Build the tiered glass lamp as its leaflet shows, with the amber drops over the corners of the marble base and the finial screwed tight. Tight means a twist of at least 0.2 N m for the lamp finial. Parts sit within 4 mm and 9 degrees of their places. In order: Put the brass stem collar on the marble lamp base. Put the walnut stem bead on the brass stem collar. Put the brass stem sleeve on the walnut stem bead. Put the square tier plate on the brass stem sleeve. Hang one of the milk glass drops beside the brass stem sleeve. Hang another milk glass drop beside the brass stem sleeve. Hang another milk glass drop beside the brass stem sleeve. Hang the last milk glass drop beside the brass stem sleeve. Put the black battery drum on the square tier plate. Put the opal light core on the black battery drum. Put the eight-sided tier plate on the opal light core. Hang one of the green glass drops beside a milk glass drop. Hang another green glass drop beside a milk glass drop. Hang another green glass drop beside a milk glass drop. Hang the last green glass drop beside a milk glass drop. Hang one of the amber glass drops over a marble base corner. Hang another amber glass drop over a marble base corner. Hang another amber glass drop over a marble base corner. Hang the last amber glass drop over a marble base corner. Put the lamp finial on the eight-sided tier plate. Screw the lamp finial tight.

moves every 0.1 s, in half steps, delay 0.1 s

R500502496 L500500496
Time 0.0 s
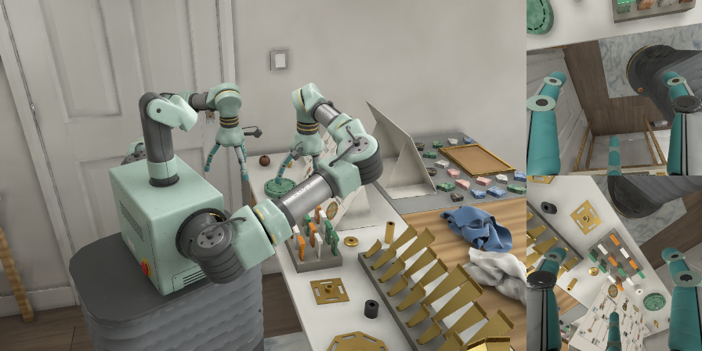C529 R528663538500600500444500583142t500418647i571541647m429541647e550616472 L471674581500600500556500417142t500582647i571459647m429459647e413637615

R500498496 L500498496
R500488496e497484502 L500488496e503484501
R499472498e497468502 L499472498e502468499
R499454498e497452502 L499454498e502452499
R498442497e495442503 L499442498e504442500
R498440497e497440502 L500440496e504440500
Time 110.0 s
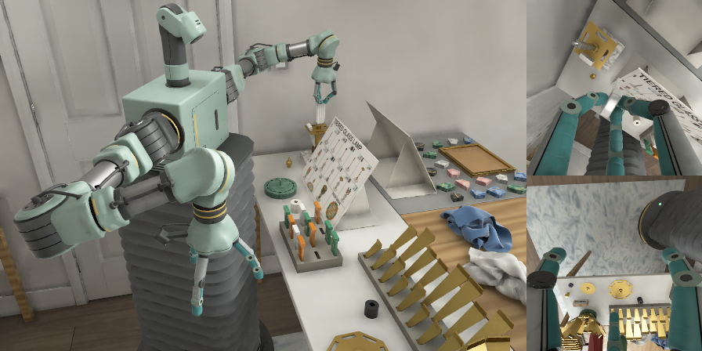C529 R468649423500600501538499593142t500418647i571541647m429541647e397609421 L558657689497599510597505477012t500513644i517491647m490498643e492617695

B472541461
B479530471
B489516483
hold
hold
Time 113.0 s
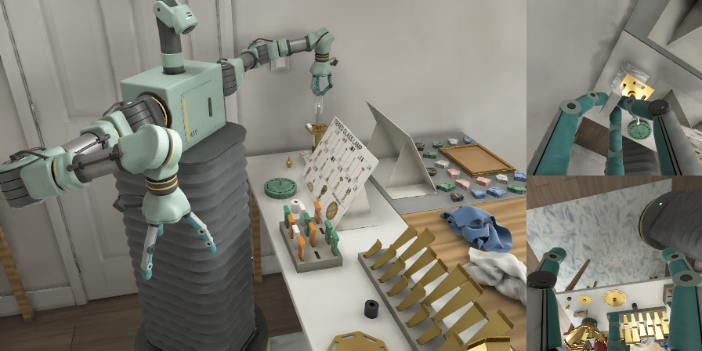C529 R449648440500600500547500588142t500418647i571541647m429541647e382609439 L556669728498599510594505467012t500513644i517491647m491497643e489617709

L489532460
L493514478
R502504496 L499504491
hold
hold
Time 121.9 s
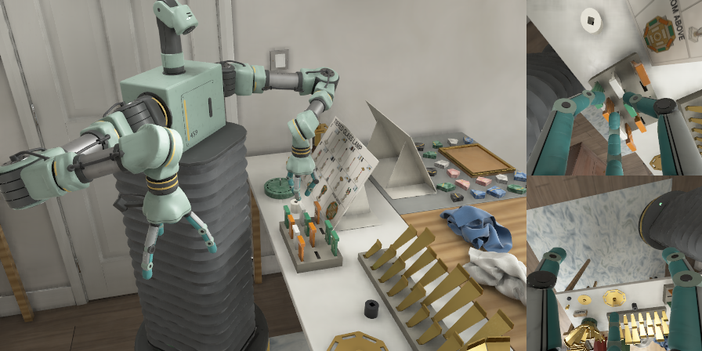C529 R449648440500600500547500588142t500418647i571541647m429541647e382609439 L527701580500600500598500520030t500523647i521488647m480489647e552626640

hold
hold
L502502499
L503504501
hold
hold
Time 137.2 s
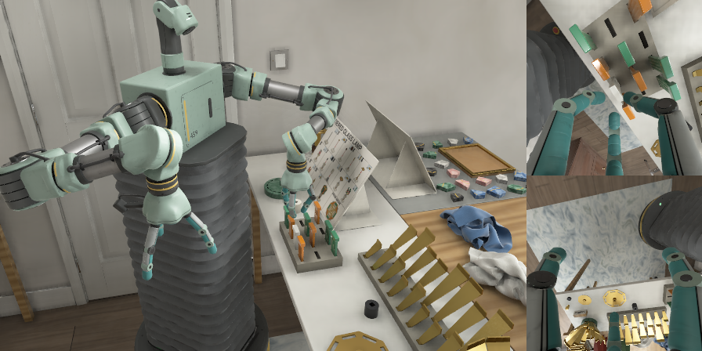C529 R449648439500600500547500588142t500418647i571541647m429541647e382609439 L520700548500600500598500520030t500524647i521488647m480489646e552634608

hold
hold
hold
hold
hold
hold
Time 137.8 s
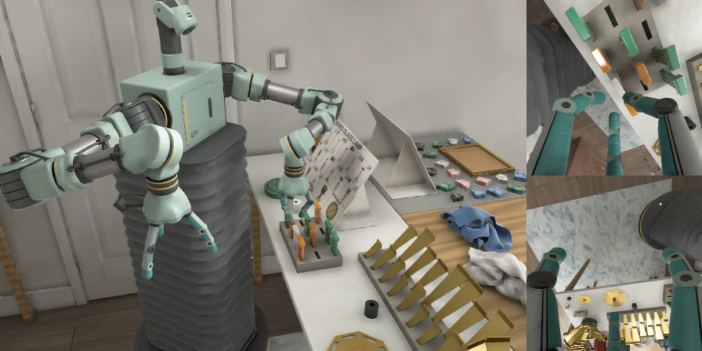C529 R449648440500600500547500588142t500418647i571541647m429541647e382609439 L519701547500600500598500520030t500524647i521488647m480489646e551635607

L505504497
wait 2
L501504497
L501504497
hold
L501506497
L501520497
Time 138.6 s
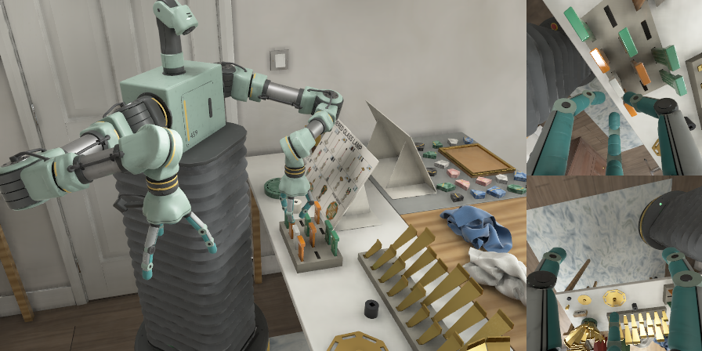C529 R449648440500600500547500588142t500418647i571541647m429541647e382609439 L520701547500600500598500520030t500524647i521488647m480489646e551635607

L501540497502498499500
L501560497
L499570498t500496500i496502500m503502500
L501564497t500495500m504502500
L499548498t500495500i496502500
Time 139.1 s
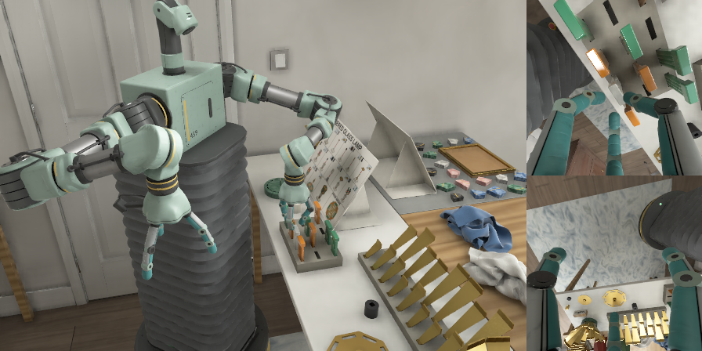C529 R449648440500600500547500588142t500418647i571541647m429541647e382609439 L520710547500600501598500520027t500522647i519489647m481489646e549642607

L502528496t500499500i496503500m504502500
L501514497t500501500i496503500m501501500
Li496503500m499500500
Lt500499500i499501500m500501500
Lt500494498i496503498m505503498
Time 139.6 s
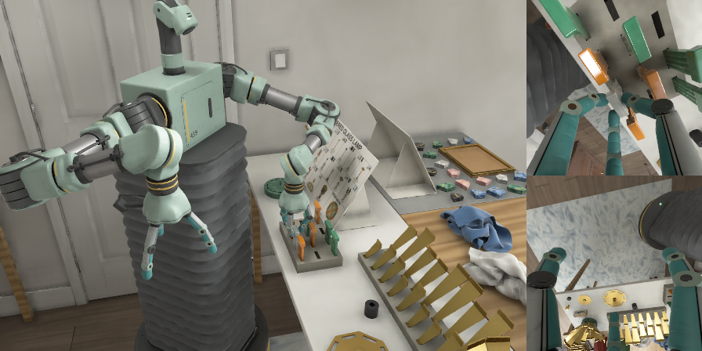C529 R449648440500600500547500588142t500418647i571541647m429541647e382609439 L520715547500600500598500520021t500521647i514492647m484491646e549644607

Lt500489496i491506495m511506495
Lt500487494i488508492m513508493
Lm510508495
Lt500487494i492509494m506508496
L501498497t500489495i495509496m504508497
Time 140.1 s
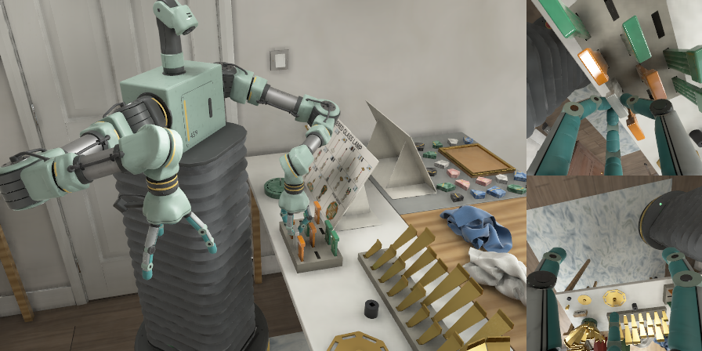C529 R449648440500600500547500588142t500418647i571541647m429541647e382609439 L520715547500600500598500520011t500518646i508492644m492492644e549644607

L501480497i496509497m503508497
L501456497
L501422497
L501396497500500500500t500488495i497510497m503509497
L502374496
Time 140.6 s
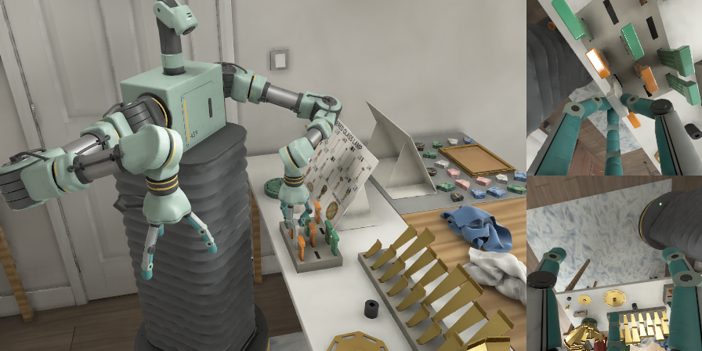C529 R449648440500600500547500588142t500418647i571541647m429541647e382609439 L520704547500600500598500520011t500519647i508493644m491493644e551637607

L503368498
L503366501i492506494m507506495
L504368507500504500500
L508376521502516499500
L513388539502528499500i495507496
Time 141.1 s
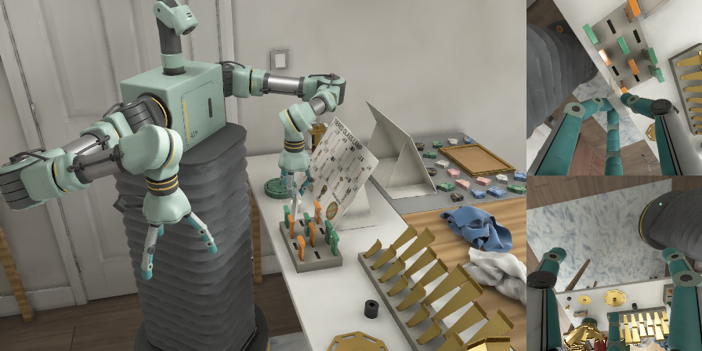C529 R449648440500600500547500588142t500418647i571541647m429541647e382609439 L520675549501600500598499518009t500519647i506493643m493494643e554618608

L520406566501538497500
L527422589501542497500
L530442609501544497500
L532456619501544497500
L532468624501544497500
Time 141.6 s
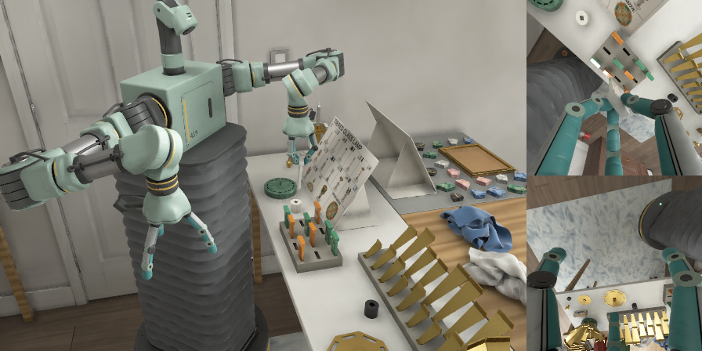C529 R449648440500600500547500588142t500418647i571541647m429541647e382609439 L526658568503600499599497488009t500519647i506493643m493493643e554603629

L533476625501544497500
L532482626501544497500
L533484628501544497500
L533488628500544496500
L533488628500544496500t500487494i496508496m505507496
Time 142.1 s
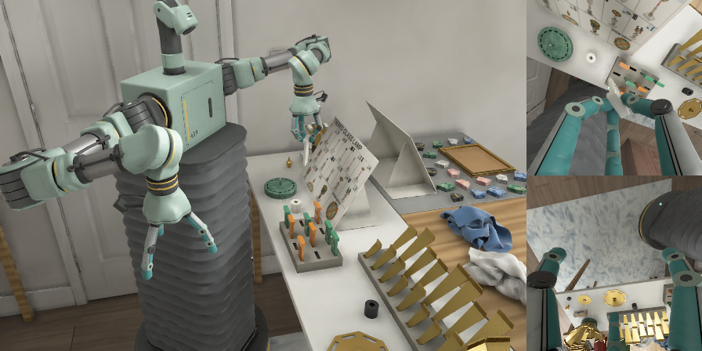C529 R449648440500600500547500588142t500418647i571541647m429541647e382609439 L533653596505600496590494457009t500519647i506493643m493493643e543601663

L531492629500546496500
L531492629501546497500
L531494629501546497500
L531494629501544497500
L531496629500544496500
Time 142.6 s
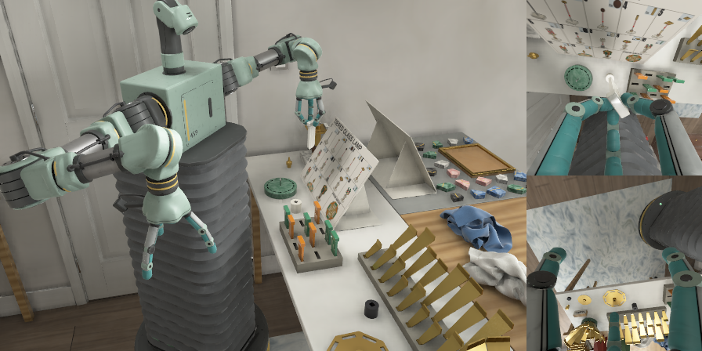C529 R449648440500600500547500588142t500418647i571541647m429541647e382609439 L539651625506600493571491430009t500519647i506494643m493494643e521608691

L532498631498544497500
L532500631498546497500
L532502631499546498500e393554555
L531504629499546498500
L533506628499546498500i497508497
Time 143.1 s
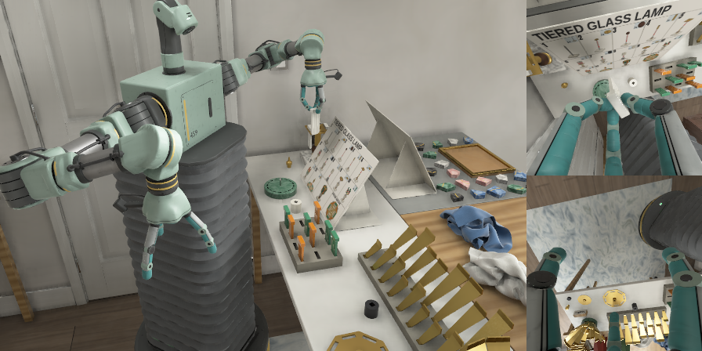C529 R449648440500600500547500588142t500418647i571541647m429541647e382609439 L546651653505599489544488411009t500519647i506494643m493494643e501618705

L531510629499546498500
L532514631499544498500e434508522
L531520629499532498500i494506495m506506496
L530526627501518497500
L529536626
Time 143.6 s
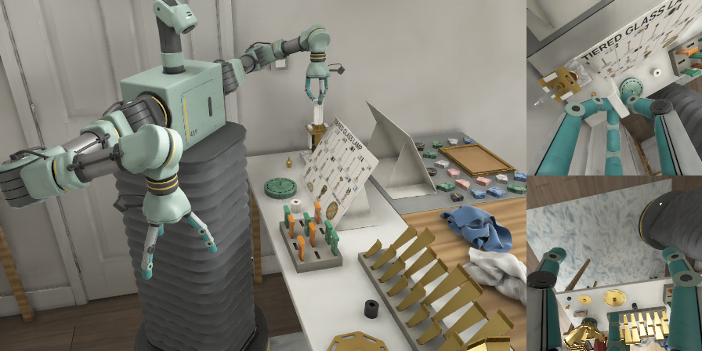C529 R449648440500600500547500588142t500418647i571541647m429541647e382609439 L552654682502599486519485403009t500519647i506493643m493493643e490619709

L526546621e476500508
L524562610e486508504
L520576596e494518501
L516578570
L510572546
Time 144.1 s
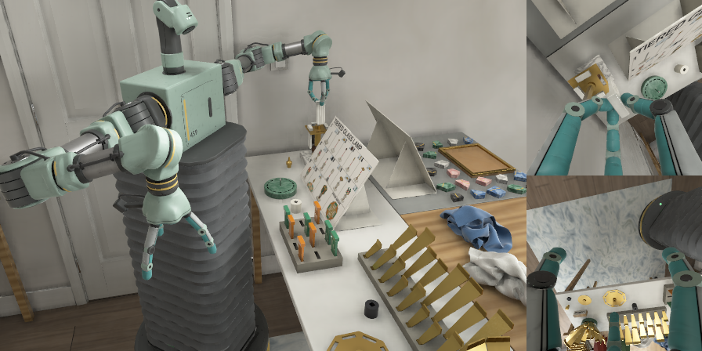C529 R449648440500600500547500588142t500418647i571541647m429541647e382609439 L557667705502599486518486403009t500519647i506493643m493493643e487620709

L506548520
hold
L501506497
hold
hold
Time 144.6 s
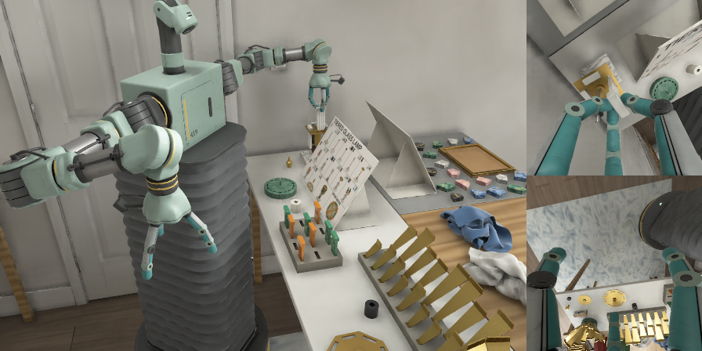C529 R449648440500600500547500588142t500418647i571541647m429541647e382609439 L557673708503599487518486403009t500519647i506493643m493493643e487622709

hold
L503502493503504501500
L504504491504506502500
L504506491
L503510493
L501512494
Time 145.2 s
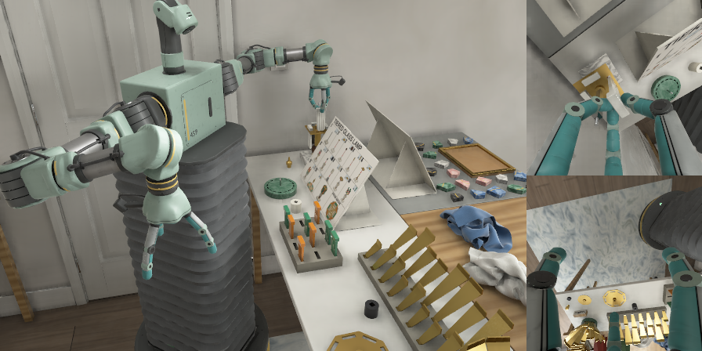C529 R449648440500600500547500588142t500418647i571541647m429541647e382609439 L558674708501599488516488402009t500519647i506493643m493493643e488621709

L501514497
L500514496
L501514497
L500514496i495507497
L501514497
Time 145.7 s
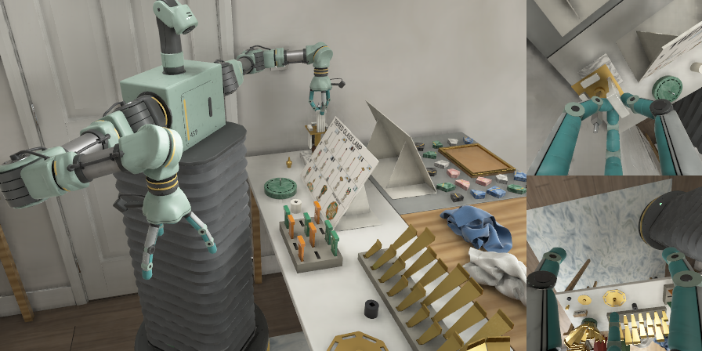C529 R449648440500600500547500588142t500418647i571541647m429541647e382609439 L558677708502599488516488402009t500519647i506493643m493493643e488622709

L500510496
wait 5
L500500496
hold
hold
L500522496
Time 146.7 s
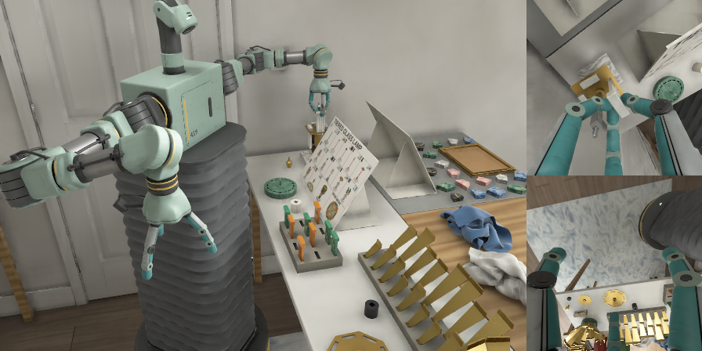C529 R449648440500600500547500588142t500418647i571541647m429541647e382609439 L558678708502599488516488402009t500519647i506493644m493493643e488622709

L500546496
L500566496504500500500e497522499
L501568494510498501500e503522498
L501554490521500503500e505514497
L501536487534500505500
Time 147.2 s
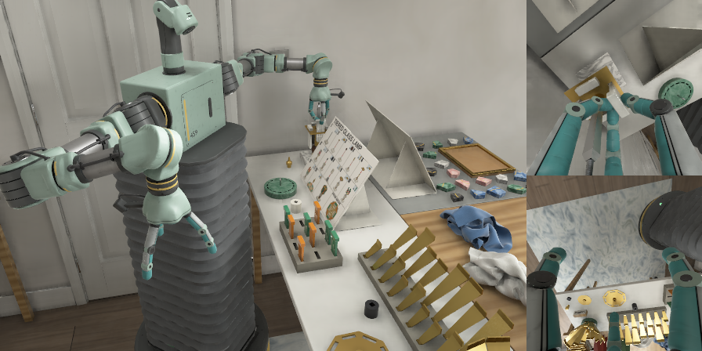C529 R449648440500600500547500588142t500418647i571541647m429541647e382609439 L558690708501600493516493402009t500519647i506493644m493493643e488625709

L503526486541500505500
L501526487542500507500t500491496i496506497m505505497
L502528492534500505500t500497499i499502499m502502499
L500528496525500506500t500501500i501500500m499500500
L501516497514500503500t500502500i502499500m498499500
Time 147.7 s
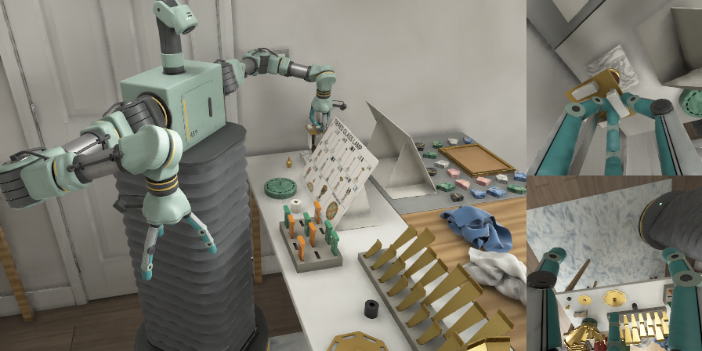C529 R449648439500600500547500588142t500418647i571541647m429541647e382609439 L558695707497598520516520403011t500521647i507493644m492493644e494622707

L501502497t500502500i503499500m497499500
Li502499500m498499500
hold
hold
Lt500499500
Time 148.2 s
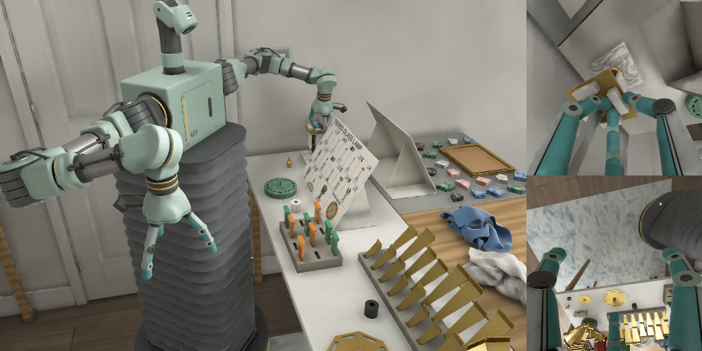C529 R449648440500600500547500588142t500418647i571541647m429541647e382609439 L558695707496597522516522404016t500523647i509491644m490491644e495622707

hold
L500496496t500502499i504498500m496498500
L500478496t500510499i517493501m486494501
L500454493502502499500t500513499i520491502m482492502
L500422486502510499500t500510500i516493502m485493502e481496507
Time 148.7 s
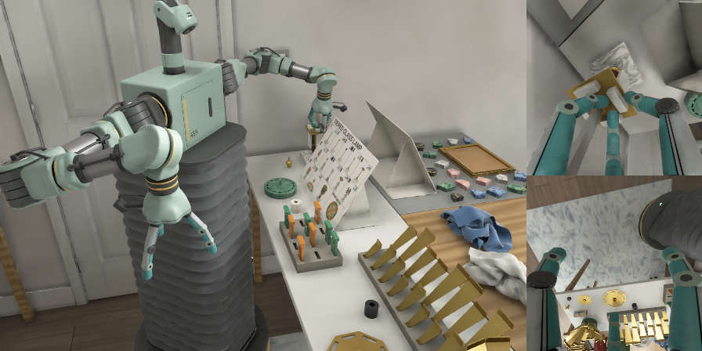C529 R449648440500600500547500588142t500418647i571541647m429541647e382609439 L558692707496597522516522404037t500530647i522486645m479487645e494621707

L500398474500522500500e479490508
L498388452501532502500m496498501e487486506
L498390428501538502500e495482503
L496408403501540502500i501500500m498500500
L497426386501540502500m499500500
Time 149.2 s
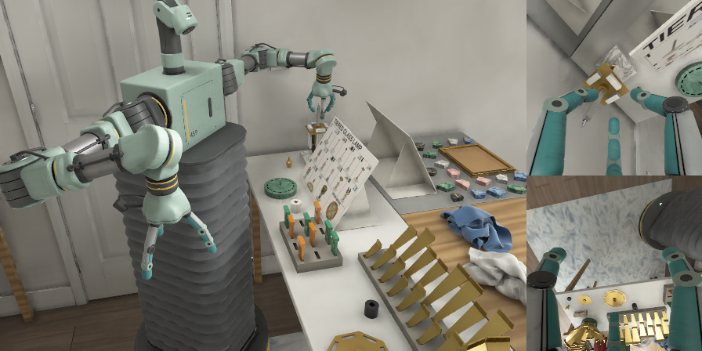C529 R449648440500600500547500588142t500418647i571541647m429541647e382609439 L557670696502597523494523403053t500535647i529482646m471483646e493618708

L496450373501540502500
L496466366501540502500
L496482361500540500500
L496492361500540500500
L497502360500540500500
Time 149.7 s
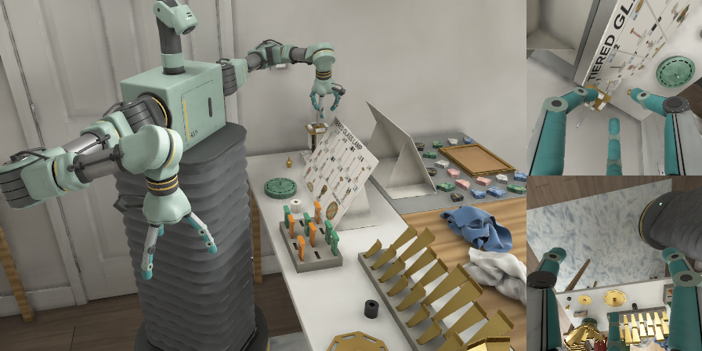C529 R449648440500600500547500588142t500418647i571541647m429541647e382609439 L557662669509597522466524409053t500535647i530482646m470483646e505614703

L497510360501540502500
L499516359498542501500
L500522361498542501500
Re501496502 L500526361498542501500e569490445
L501530362500540500500
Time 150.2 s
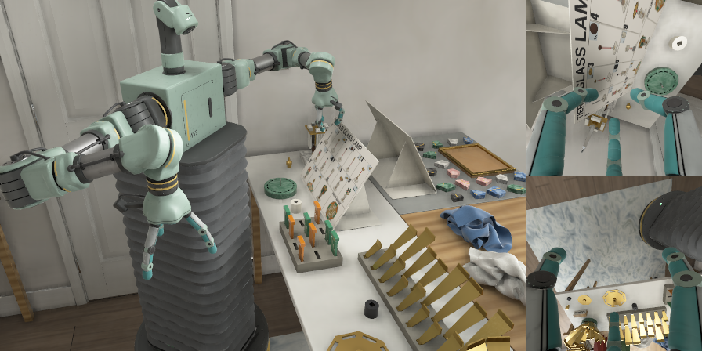C529 R449648440500600500547500588142t500418647i571541647m429541647e382609439 L556665639514597519440524424053t500535647i530482646m470483646e524613690

L501530362500540500500
L502534364500540500500
L502536364498542501500
L505538365498542501500
L505538365498540501500
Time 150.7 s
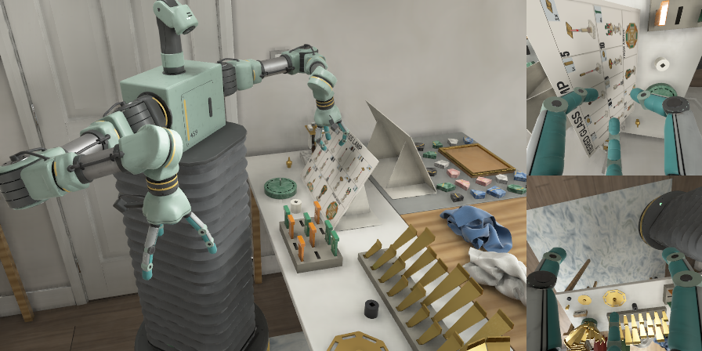C529 R449648440500600500547500588142t500418647i571541647m429541647e382609439 L557672611519597514420524445053t500535647i530482646m470483646e541613669

L503538366500540500500
L505538365499540498500
L505540365499542498500
L505540365499542498500
L506540366500542500500
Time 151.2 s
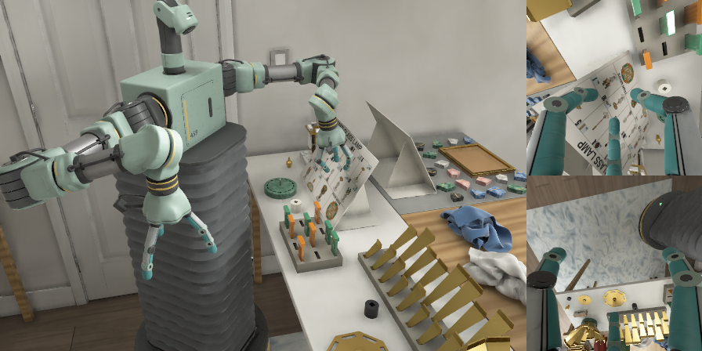C529 R449648440500600500547500588142t500418647i571541647m429541647e382609439 L558680582523597508407524471053t500535647i530482646m470483646e552617644

L504540368500540500500
L506540366498540501500
L506542366497540499500
L506544366497542499500
L507546368499542498500
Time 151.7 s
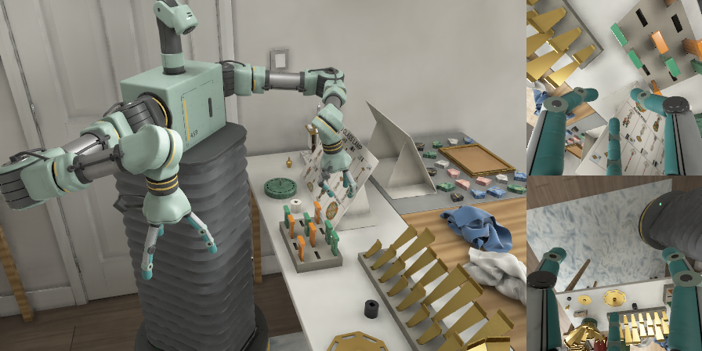C529 R449648440500600500547500588142t500418647i571541647m429541647e382609439 L559688554524597500403524500053t500535647i530482646m470483646e554622619

L506550369499542498500e490532412
L507556371499540498500e484540414
L509562374499540498500
L509568379500540500500
L512570387500540500500
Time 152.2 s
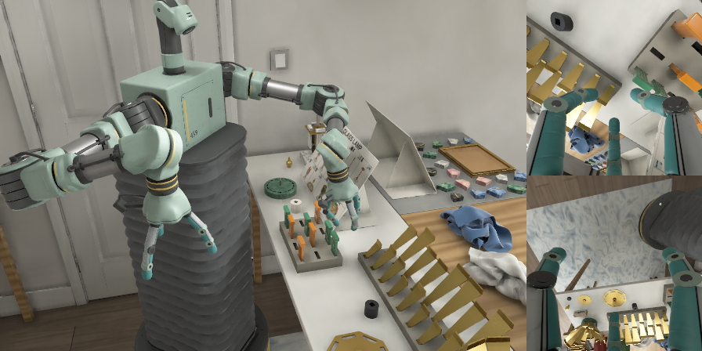C529 R449648440500600500547500588142t500418647i571541647m429541647e382609439 L560700527523597493407524529053t500535647i530482646m470483646e550630597

L511566404499536498500
L509556424497528499500
L506536454497516499500
L504520476
hold
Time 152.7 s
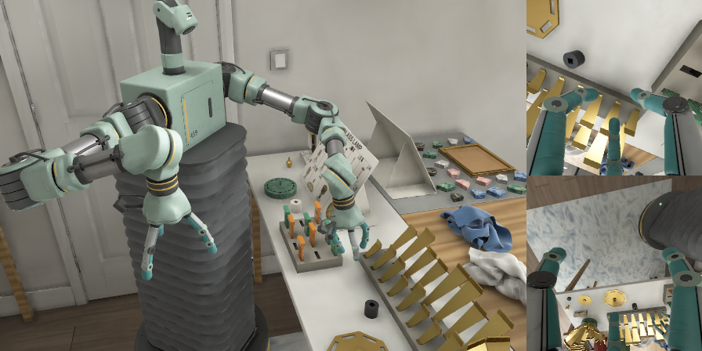C529 R449648440500600500547500588142t500418647i571541647m429541647e382609439 L561710512521597488414524545053t500535647i530482646m470483646e544637584

hold
hold
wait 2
L503506498
hold
L503506498
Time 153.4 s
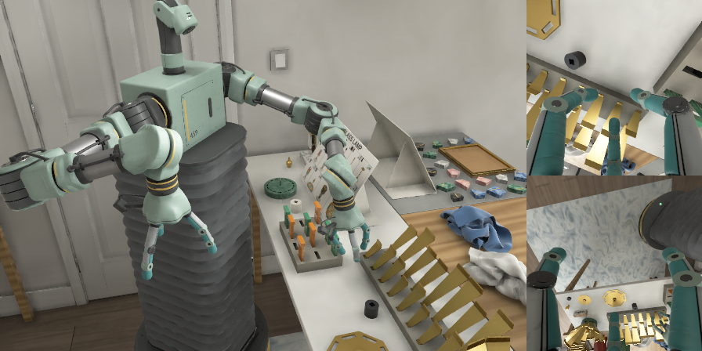C529 R449648440500600500547500588142t500418647i571541647m429541647e382609439 L561710512522597488414525545053t500535647i530482646m470483646e544637584

hold
hold
B503497500
B510488501
B520475503
B529464505
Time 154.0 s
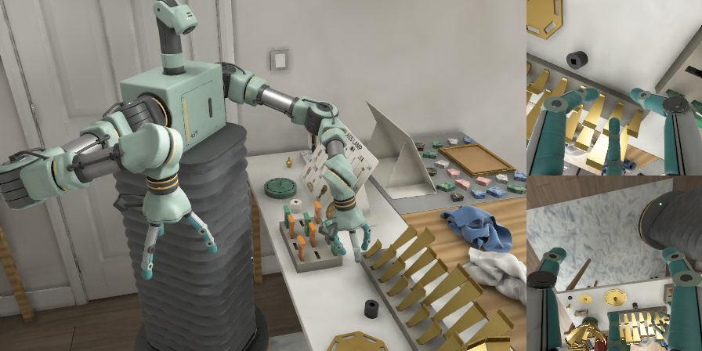C529 R451647436501600499547501588142t500418647i571541647m429541647e384609433 L563709509522597487414525545053t500535647i530482646m470483646e545637579

L503510482503502501500 B534457506
L503508486 B536455505
B535456505
B528466504
B516480503
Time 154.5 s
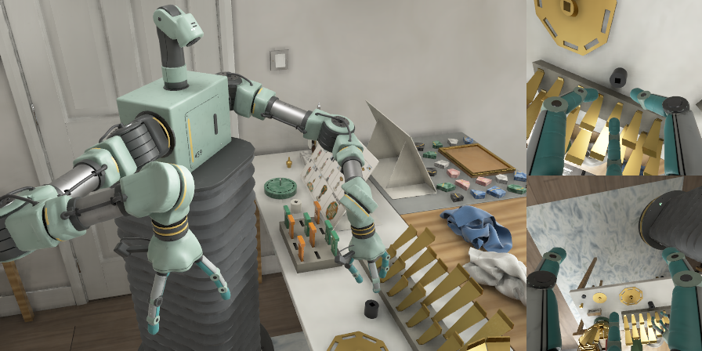C529 R460650403500600501545499589142t500418647i571541647m429541647e391609407 L570711479521597490414524545053t500535647i530482646m470483646e551637557

hold
hold
hold
hold
hold
